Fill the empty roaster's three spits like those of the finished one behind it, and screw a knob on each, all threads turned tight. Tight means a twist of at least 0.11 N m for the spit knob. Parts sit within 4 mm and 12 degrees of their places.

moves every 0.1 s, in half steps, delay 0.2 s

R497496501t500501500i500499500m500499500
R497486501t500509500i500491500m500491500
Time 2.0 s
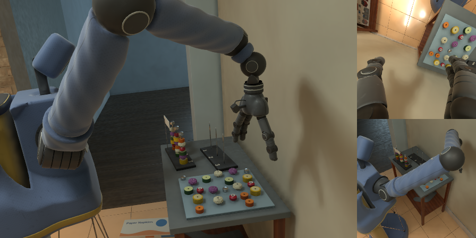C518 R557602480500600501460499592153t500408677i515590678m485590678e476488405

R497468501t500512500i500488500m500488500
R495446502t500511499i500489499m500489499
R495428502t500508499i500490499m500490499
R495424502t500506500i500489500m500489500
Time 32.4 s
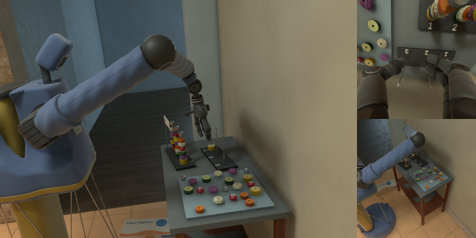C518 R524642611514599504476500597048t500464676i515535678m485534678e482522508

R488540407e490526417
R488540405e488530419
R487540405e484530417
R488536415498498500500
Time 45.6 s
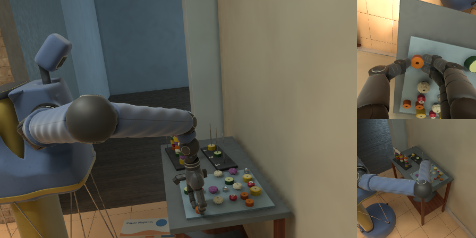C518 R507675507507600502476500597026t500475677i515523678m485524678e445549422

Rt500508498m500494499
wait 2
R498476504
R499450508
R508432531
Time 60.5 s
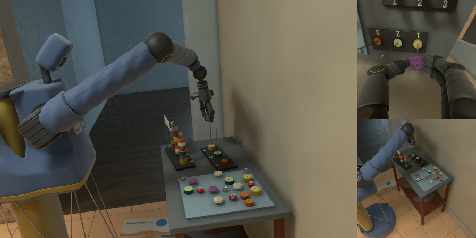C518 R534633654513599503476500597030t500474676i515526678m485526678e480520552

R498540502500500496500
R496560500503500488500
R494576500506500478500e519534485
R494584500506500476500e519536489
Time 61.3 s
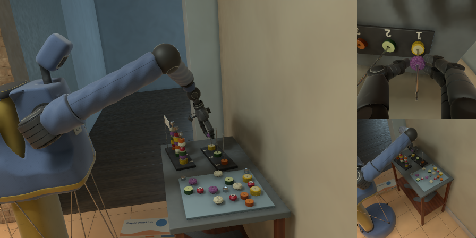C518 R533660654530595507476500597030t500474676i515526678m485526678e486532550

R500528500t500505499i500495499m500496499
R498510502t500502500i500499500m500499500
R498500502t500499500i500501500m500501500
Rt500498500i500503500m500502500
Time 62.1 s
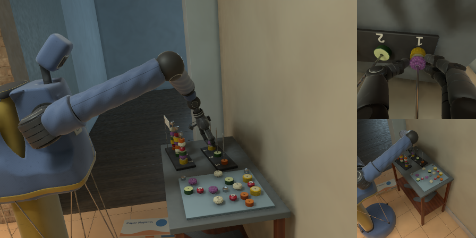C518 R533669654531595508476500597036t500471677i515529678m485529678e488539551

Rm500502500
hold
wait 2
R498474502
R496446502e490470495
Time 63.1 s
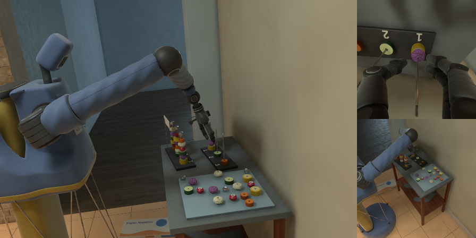C518 R533659654530595508475500597046t500465677i515534679m485533678e486532549

R477400484495500518500
R470416464495500518500t500499500
R466450436e492470441
R468492412e502486418
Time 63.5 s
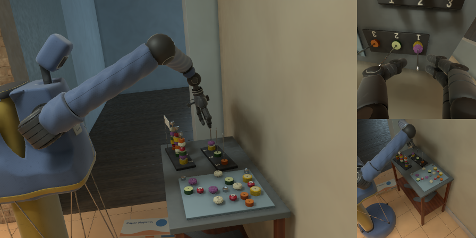C518 R529637652519598505476500597047t500465677i515534679m485534678e481521547

R485520401e510506408
R501538404e514520415
R510546406e513526421
R514546409e509526422
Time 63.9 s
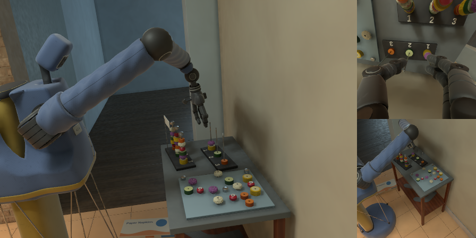C518 R523632634515599504476500597048t500464677i515534679m485534678e480516529

R514544409500500502500e507528422
R514544407e505530424
R514546407e503530426
R514548407
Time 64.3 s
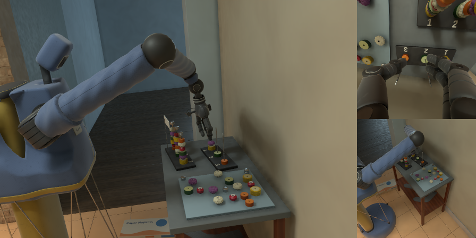C518 R527643613514599504475500597048t500464677i515534679m485534678e482521511

R514546409
R514544411e495528431
R512540419
R511530433
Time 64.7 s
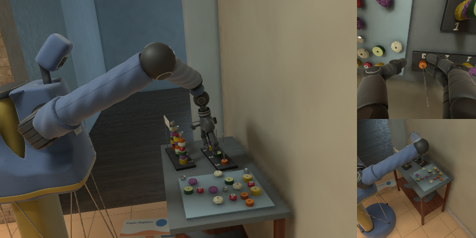C518 R531654592514599504476499597048t500464677i515534679m485534678e482528493

R507522452
R504512472
R501504488498500500500
hold
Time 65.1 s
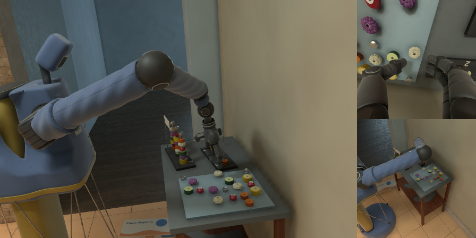C518 R534662576514599504476499597048t500464677i515534679m485534678e480532481

hold
hold
hold
R498518502
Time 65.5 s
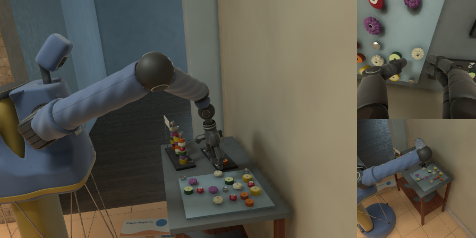C518 R534663575514599503476500597048t500464677i515534679m485534678e480533480

R496538502
R496548502e514530507
R498548502t500504500i500495500m500496500e514528507
R498536502t500512500i500487500m500488500
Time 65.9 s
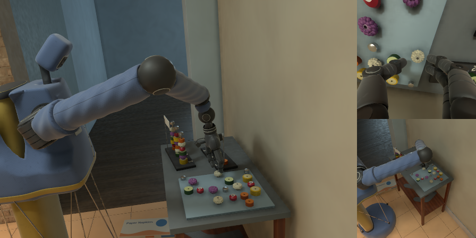C518 R534669574513599503476500597048t500464677i515534679m485534678e481536481

R498522502t500512500i500487500m500488500
R498510502t500512500i500488499m500488500
Rt500502499i500498499m500499499
Rt500506497i500497498m500498498
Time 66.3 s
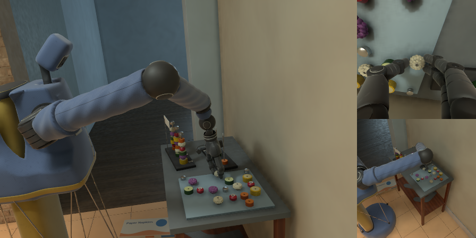C518 R534676575513599503476500597032t500472678i515525679m485526679e484540482

R498502500t500509496i500494497m500495497
hold
Rt500509497i500492498m500493498
hold
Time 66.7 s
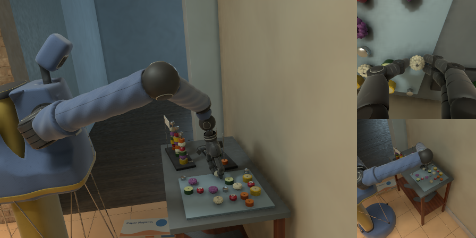C518 R534676575513599504476500597031t500473676i515525678m485526678e484541482

hold
R498476502
R496452506
R494428522e489462511
R495418540e490454527
R496418558e495456542
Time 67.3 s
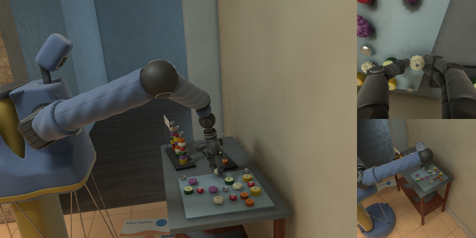C518 R534671575514599504476500597030t500473676i515525678m485526678e483538481

R493426572
R493428578
R493432576
R493430576e498468560
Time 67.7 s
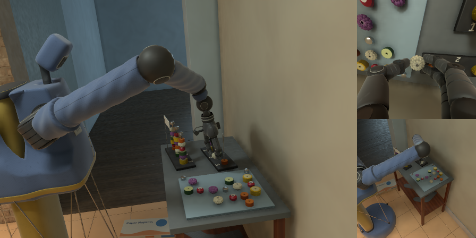C518 R533654587514599504476500597030t500473676i515525678m485526678e481528490

R491430576e496466562
R493430576e496470562
R497434580e495472566
R508448581e499482576
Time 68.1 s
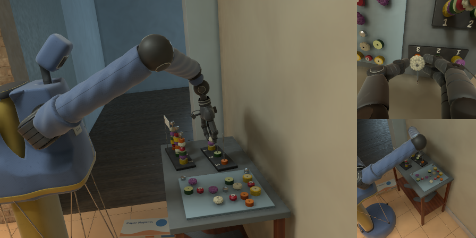C518 R531639603513599503476500597030t500473676i515525678m485526678e480520504

R522460584e502494582
R533478576e507506577
R534494560e510514565
R522508536e509518541
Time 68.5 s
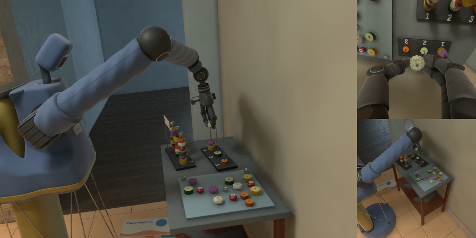C518 R534628621513599503475500597030t500473676i515525678m485526678e479515520

R509514517e509518519
R502508504e506512504
hold
R496498502500502498500
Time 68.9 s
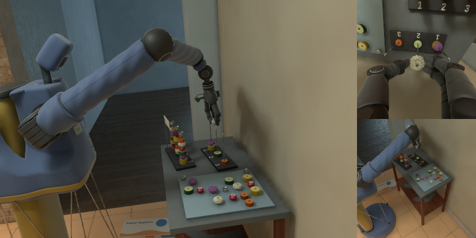C518 R539629630513599503475500597030t500473676i515525678m485526678e481517530

hold
R498498504
hold
hold
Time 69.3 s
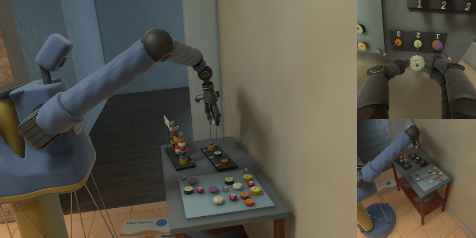C518 R539629630514599503476500597030t500473676i515525678m485526678e481517531

hold
R498510502
R498520504
R498522504
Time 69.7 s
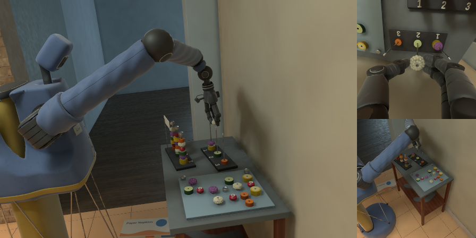C518 R539630630514599503476500597030t500473676i515525678m485526678e481517531

R498518502
R498526500
R498540500500500498500
R496562500503498488500e517532489
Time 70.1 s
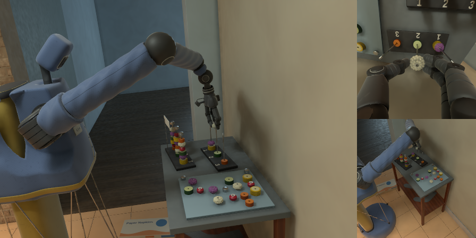C518 R539635630514599503476500597030t500473676i515525678m485526678e482520531

R496578500506498478500e517536479
R494586500506500476500e521544481
R494588502506500478500e523550492
R496580502e520550499
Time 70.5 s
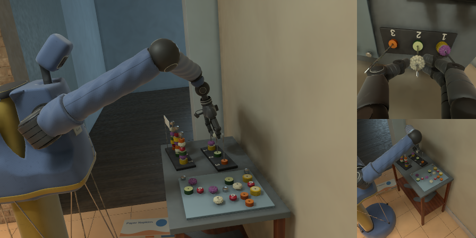C518 R539650630524597506476500597030t500473676i515525678m485526678e485526528

R498572502e520552505
R498550502e514536505
R498530502t500506498i500495499m500495499
R498512500500500498500t500502500i500498500m500498500
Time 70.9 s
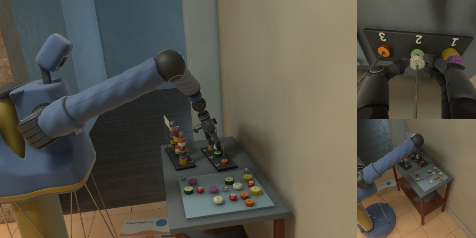C518 R539668630530595507476500597030t500473676i515525678m485526678e490536528

Rt500499500i500501500m500501500
Rt500498500i500502500m500502500
Rt500497500i500503500m500503500
Rt500496500i500504500m500504500
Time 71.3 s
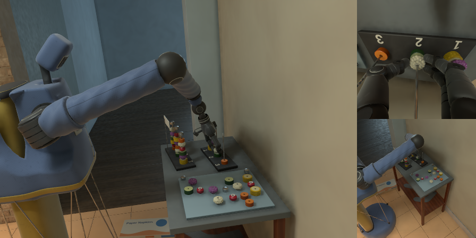C518 R539670630531595508476500597033t500472677i515527678m485528678e490538529

Rt500495500i500506500m500505500
hold
hold
Rt500499500i500501500
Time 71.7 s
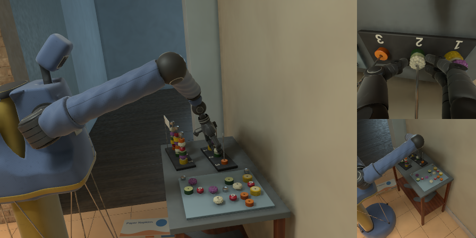C518 R539670630531595508476500597043t500467677i515532678m485532678e490538529

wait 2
R498474502
R496444502
R494418502500500504500e484458493
R490400501497500510500e478448496
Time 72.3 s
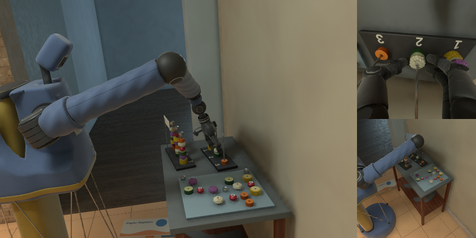C518 R539668630531595508476500597046t500465677i515534678m485534678e490537528

R486390499495500514500e476446498
R482392497495502518500t500504500i500496500m500496500e476450500
R479398481495502520500t500503499i500498499m500497499e477454490
R477414458495500520500t500503500i500497500m500497500e478460472
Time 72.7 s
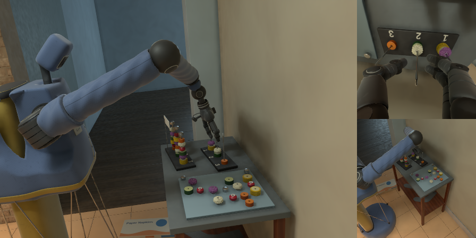C518 R537648630525597506475500597046t500465677i515534678m485534678e485525526

R473448430497500514500t500502500i500498500m500498500e484474443
R472480408497500508500t500505499i500496499m500496499e488488419
R483506397498500506500t500501500i500499500m500499500e492504413
R493518397498500506500t500499500e494512415
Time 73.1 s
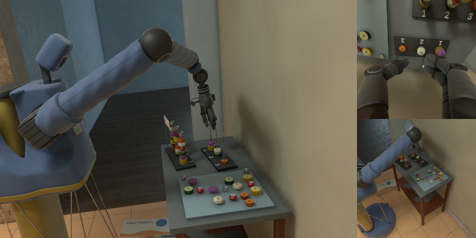C518 R532630620513599504476500597039t500469676i515530678m485530678e480516518

R503528400498500506500e497520422
R511534403e497524426
R515538403498502504500e497528430
R515536403498502506500e495528433
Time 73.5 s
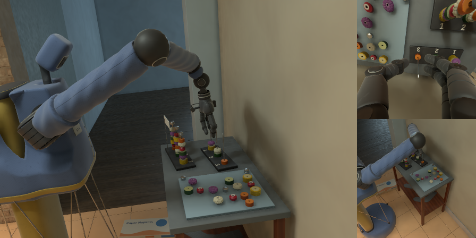C518 R531634597510599503475500597037t500470676i515529678m485529678e478517499

R515536403e493528433
R515536403498500504500e490526435
R515534403e490528439
R515536403498500504500e488528439
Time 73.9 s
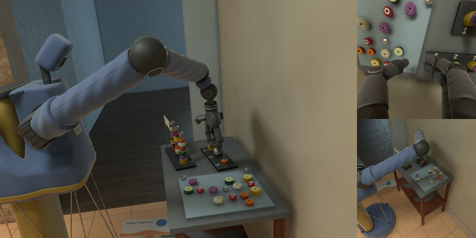C518 R535643575507600502476500597037t500470676i515529678m485529678e476522482

R515536405498500504500e488528445
R515536405498500504500e488528447
R515536403498500504500e486528447
R515532405e485526453
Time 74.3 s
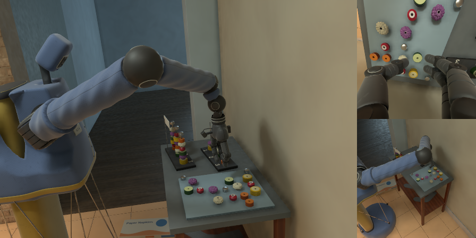C518 R538651552504600501476500597037t500470676i515529678m485529678e472528469

R512530415498500502500e489534455
R511524427498500502500e495552454
R508518448498500502500e498544466
R502512470
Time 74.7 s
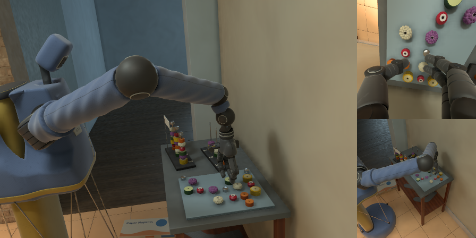C518 R542660531501600501476500597037t500470676i515529678m485529678e469533457

R499502490
hold
hold
hold
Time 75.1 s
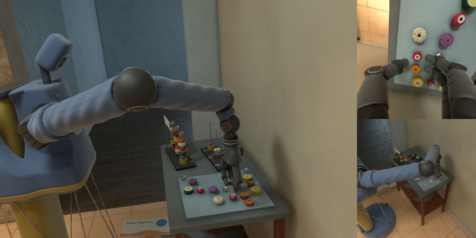C518 R544663523500600500476500597037t500470676i515529678m485529678e468539452

hold
R498516502
R500538502
R500548502
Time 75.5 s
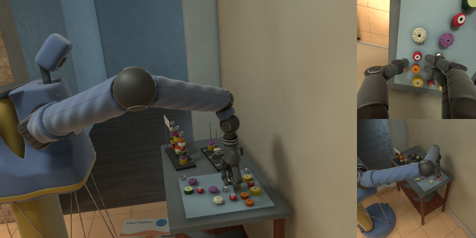C518 R544663523500600500476500597037t500470676i515529678m485529678e468539452

R498546502t500503500i500496500m500496500
R498534502t500511500i500489500m500488500e510520505
R498522502i500489500
R498508502t500501500i500499500m500499500
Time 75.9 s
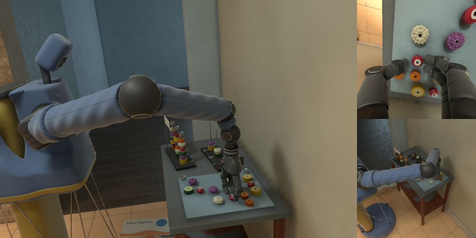C518 R544674523500600500476500597033t500471676i515527678m485527678e470545452

R496502500t500502499i500498499m500498499
Rt500506497i500496498m500496498
Rt500508497i500495498m500494498
Ri500494498m500494498
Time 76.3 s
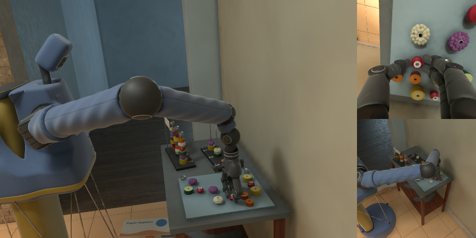C518 R544676523500600500476500597023t500476676i515522678m485522678e471546453

hold
hold
R498472504i500495499
R499446510
R500426534
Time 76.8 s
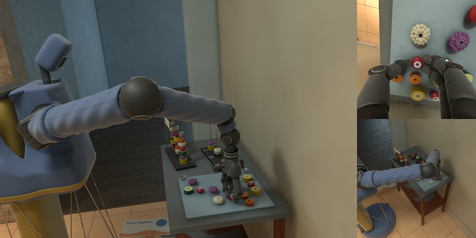C518 R544676523500600500476500597021t500477675i515521677m485521677e471546452

R500420558e509460539
R500428580e518462555
R502440592e526472564
R501446596e527476568
